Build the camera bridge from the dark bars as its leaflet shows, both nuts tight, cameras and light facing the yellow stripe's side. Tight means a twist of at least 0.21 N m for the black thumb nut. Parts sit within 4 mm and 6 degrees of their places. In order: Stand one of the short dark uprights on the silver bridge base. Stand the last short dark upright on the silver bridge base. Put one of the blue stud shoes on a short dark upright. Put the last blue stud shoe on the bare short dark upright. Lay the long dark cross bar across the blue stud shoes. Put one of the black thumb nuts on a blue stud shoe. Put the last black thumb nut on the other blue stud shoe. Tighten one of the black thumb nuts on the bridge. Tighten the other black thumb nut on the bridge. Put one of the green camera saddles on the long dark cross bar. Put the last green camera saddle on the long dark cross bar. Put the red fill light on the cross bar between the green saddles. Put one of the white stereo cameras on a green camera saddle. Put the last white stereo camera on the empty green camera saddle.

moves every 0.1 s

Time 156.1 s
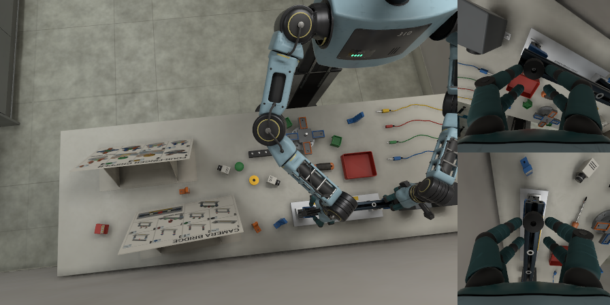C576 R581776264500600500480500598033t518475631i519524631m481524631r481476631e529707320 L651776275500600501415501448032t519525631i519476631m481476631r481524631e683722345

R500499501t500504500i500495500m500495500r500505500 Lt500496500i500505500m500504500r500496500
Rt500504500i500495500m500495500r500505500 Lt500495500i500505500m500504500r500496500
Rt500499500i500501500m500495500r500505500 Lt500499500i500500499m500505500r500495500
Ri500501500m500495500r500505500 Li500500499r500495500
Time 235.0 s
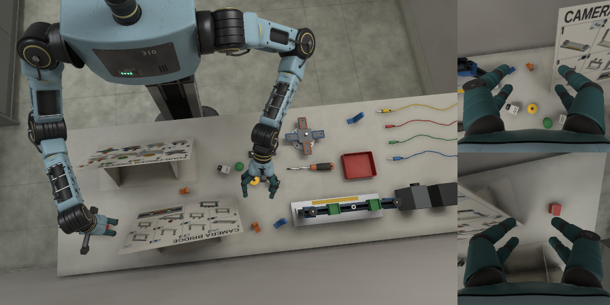C576 R389776248498599487400499506053t518466631i519534631m481534631r481466631e358727325 L526766280497571429400500505073t518545631i519456631m481455631r481545631e553713390

R448557493492506500500
R455558494492505500500
R465552496493504500500
R474543498494503500500
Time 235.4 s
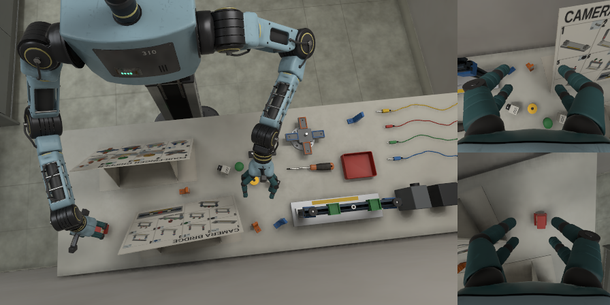C576 R374794246497598480401500512053t518466631i519534631m481534631r481466631e354729330 L526766280497571429400500505073t518545631i519456631m481456631r481545631e553713390

R484528500
R492515501497501501500
R497506501
hold
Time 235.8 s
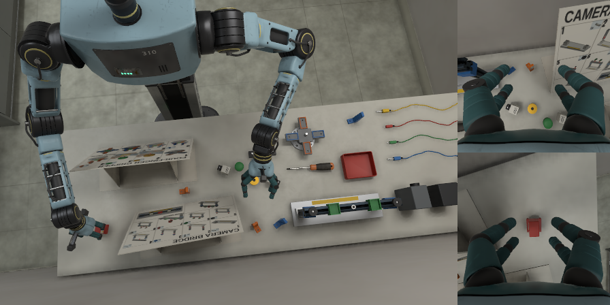C576 R370801246497597476401500514053t518466631i519534631m481534631r481466631e355730331 L526766280497571429400500505073t518545631i519456631m481455631r481545631e553713390

hold
hold
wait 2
R500510500500499499500t500510500i500490500m500490500r500510500
R499520498500498499500t500509499i500487498m500487498r500513498
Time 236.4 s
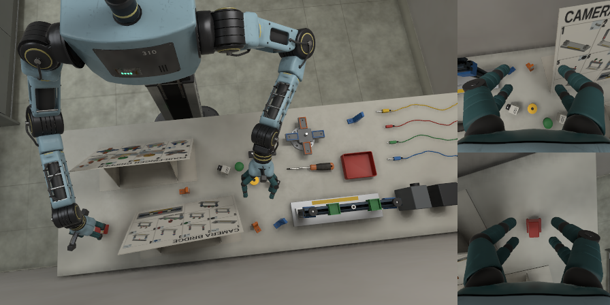C576 R370802245496597476401500514049t518468631i519533631m481533631r481467631e355730331 L526766280497571429400500505073t518545631i519456631m481456631r481545631e553713390

R499526498500497499500t500503500i500496500m500496500r500504500
R500527497t500503500i500496500m500496500r500504500
R499526498t500512497i500483495m500482495r500517495
R500524498t500503500i500498500m500498500r500502500
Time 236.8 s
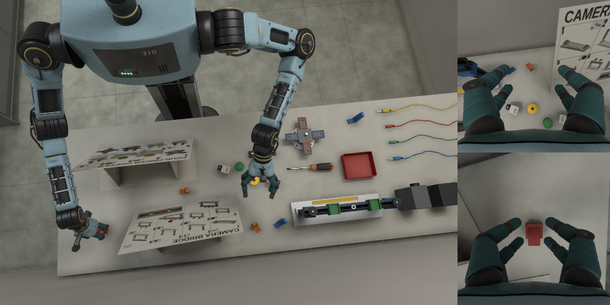C576 R370810244498597476401501511030t518476630i519523630m481523630r481477630e359730328 L526766280497571429400500505073t518545631i519456631m481456631r481545631e553713390

R499517499t500509498i500485496m500485496r500515496
Rt500496502i500507502m500507502r500493502
Ri500506502m500507502r500493502
Rm500509502r500491502
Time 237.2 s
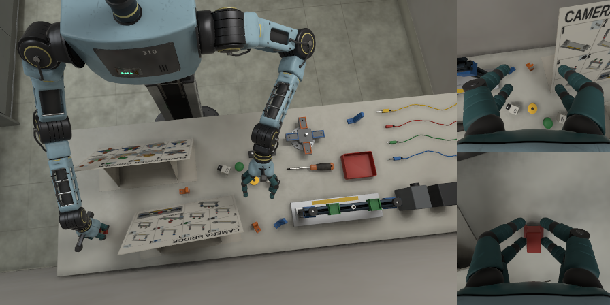C576 R370815244498597476401501511025t518478631i519519630m481521630r481479630e362729326 L526766280497571429400500505073t518545631i519456631m481456631r481545631e553713390

R500500501m500504501r500496501
Rt500499500m500501500r500499500
Rm500491500r500509500
Rm500483496r500516496
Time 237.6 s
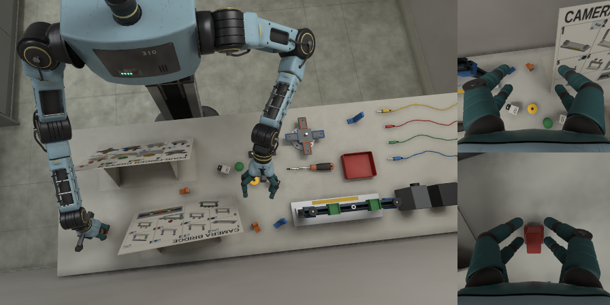C576 R370815244498597476401501511031t518476631i519523631m481524631r481476631e362730326 L526766280497571429400500505073t518545631i519456631m481456631r481545631e553713390

Rm500482494r500518494
Rm500482493r500518493
Rm500483493r500517493
Rm500483493r500517493
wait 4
R500495501 L497502503501508491500t500494500i500505500m500505500r500496500
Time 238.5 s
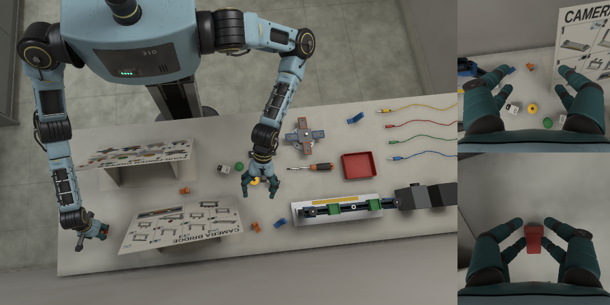C576 R370815244498597476401501511031t518476631i519523631m481517630r481483630e362730326 L526766280497571429400500505073t518545631i519456631m481456631r481545631e553713390

R500490501 L495506506502517482500
R499483502 L492509509503528470500i500505500m500505500r500496500
R499478503 L490512512503535462500t500497500i500504500m500504500r500496500
R499474503 L488514514504541456500r500496500
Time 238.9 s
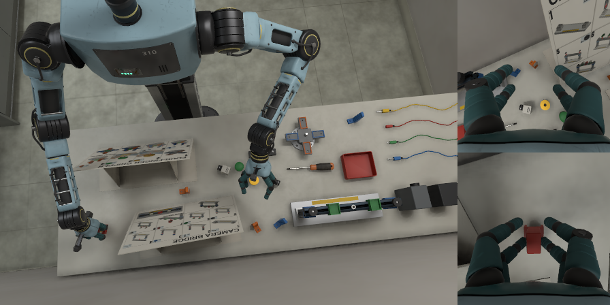C576 R370811244498597476401501511031t518476631i519523631m481517630r481483630e360730328 L524768282499573432408526529062t518539631i519461631m481460631r481541631e556709387

R500473502e486497505 L487516515506545454500t500494500i500508500m500508500r500493500
R499479502 L487517515507547453500t500499500i500501500m500501500r500498500
L487517515508548453500t500501500
L487517515509549453500
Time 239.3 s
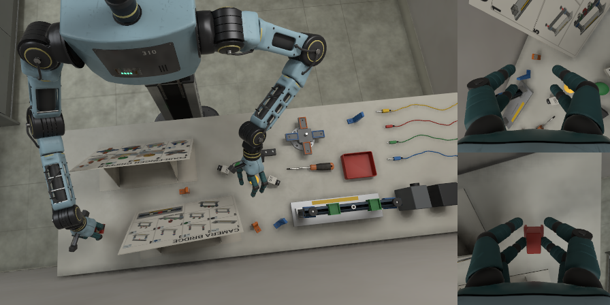C576 R370804244498597476401501511031t518476631i519523631m481517630r481483630e356729330 L520774286505576435456560567056t518536631i519464631m481464631r481537631e559706381

L487516515510550454500
L486516515512550455500
L486516515512551456500
L486517515513551456500
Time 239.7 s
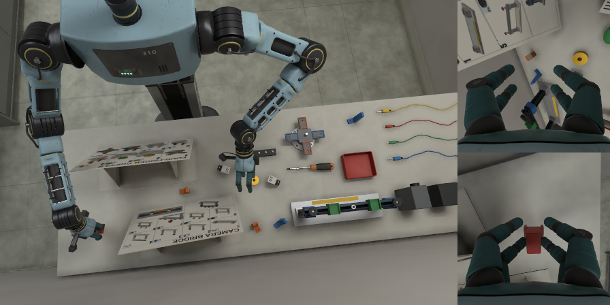C576 R370803244498597476401501511031t518476631i519523631m481517630r481483630e356729330 L516779291510580440529555578059t518538631i519463631m481463631r481538631e558708377

L486517515514552457500
L486517514515552458500
L487517514516553459500
L486517514517553460500
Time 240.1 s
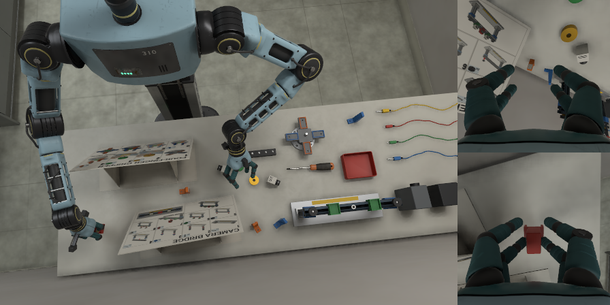C576 R370803244498597476401501511031t518476631i519523631m481517630r481483630e356729330 L512785295516582445585517550059t518538631i519463631m481463631r481538631e557711372

L486516515518554461500
L486516515519554462500
L487517515520554462500
L487517515520554463500
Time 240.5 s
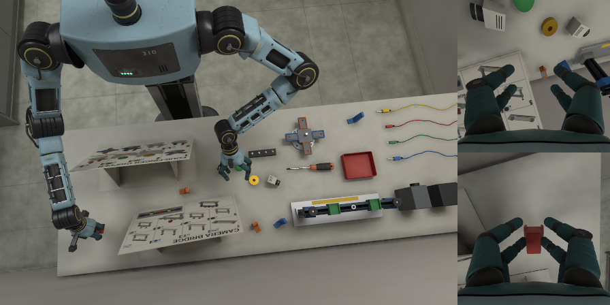C576 R370803244498597476401501511031t518476631i519523631m481517630r481483630e356729330 L508791300521585451596472492059t518538631i519463631m481463631r481538631e554714367

L487517515521555464500
L487517514522555466500
L486517514523555467500e489507475
L487517514524556467500
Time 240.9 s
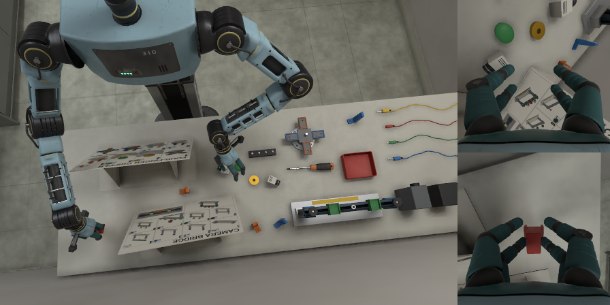C576 R370803244498597476401501511031t518476631i519523631m481517630r481483630e356729330 L504796304526586456556450434059t518538631i519463631m481463631r481538631e551717361

L487516514525556468500
L487515514525554470500
L488515513524550473500
L490513512521543478500
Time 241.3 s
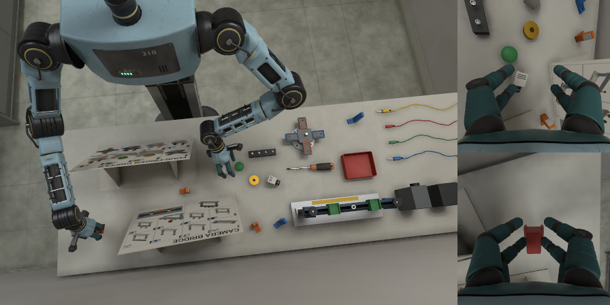C576 R370803244498597476401501511031t518476631i519523631m481517630r481483630e355729330 L500802308532587462491463408059t518538631i519463631m481463631r481538631e546719353

L492510509517534482500
L495506506511522489500
hold
hold
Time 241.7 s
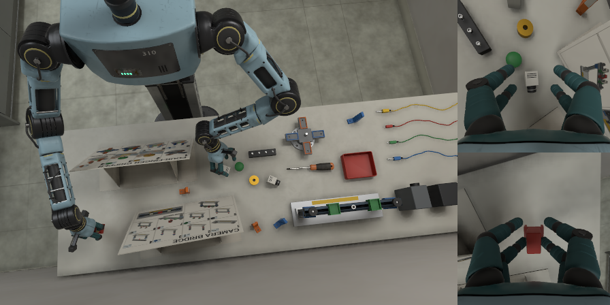C576 R369804244498597476401501511031t518476631i519523631m481517630r481483630e355729330 L498804311535587465458481411059t518538631i519463631m481463631r481538631e543720349

L500500502
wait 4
L501500500
hold
hold
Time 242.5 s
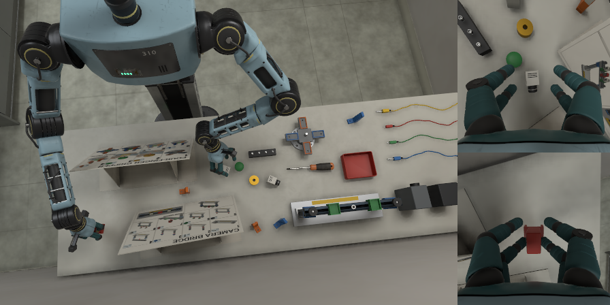C576 R370804244498597476401501511031t518476631i519523631m481517630r481483630e355729330 L498805311534587465458482411059t518538631i519463631m481463631r481538631e543720349

hold
hold
L502510499t500489500i500505500m500505500r500490500
L504520497500500499500
L505526495t500495500i500505500m500505500r500495500
